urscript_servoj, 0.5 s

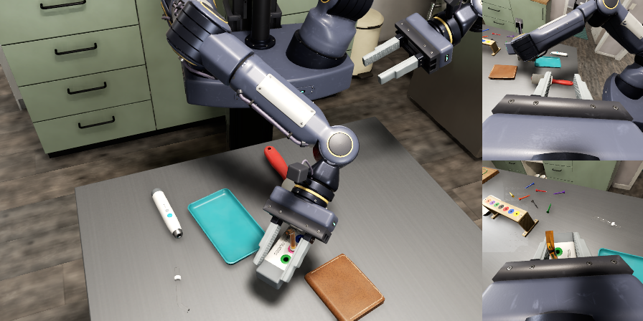R joints -5 75 29 60 67 -77 113, 723 -133 86, 60 -59 -55, -73 -69 -5, 43. L joints 5 17 -8 107 54 70 65, 444 120 263, 14 -91 -39, -97 -21 14, 44. Torso joints 538. Camera 1110 -258 710, -71 13 -69, 17 99 1
servoj([-0.0850, 1.3052, 0.5106, 1.0391, 1.1778, -1.3518, 1.9772]) # right
rq_move(155) # right
servoj([0.0901, 0.3024, -0.1477, 1.8708, 0.9485, 1.2235, 1.1429]) # left
rq_move(152) # left
set_torso([0.538])

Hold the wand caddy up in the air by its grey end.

servoj([0.0656, 1.0661, 0.6591, 1.3979, 1.2306, -1.0996, 1.9086]) # right
rq_move(177) # right
servoj([0.1555, 0.4149, -0.1111, 1.7897, 1.0229, 1.3396, 0.9521]) # left
